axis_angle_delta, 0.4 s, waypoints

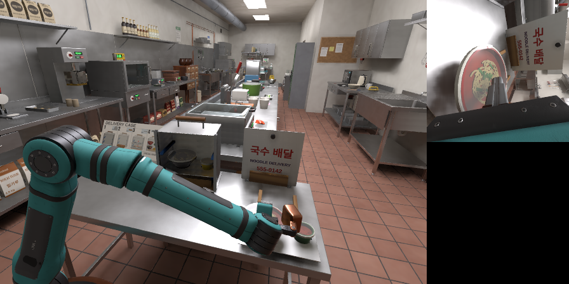R 242 -778 101, 88 -19 -44, 43 -9 90, 0. Base. Camera -412 -630 634, 93 5 -36, 6 -100 1

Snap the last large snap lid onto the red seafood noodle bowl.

position: -1.0 -0.1 1.5; rotation: 0.29 0.88 -0.38 0.6
base: 0.0 0.0 0.0
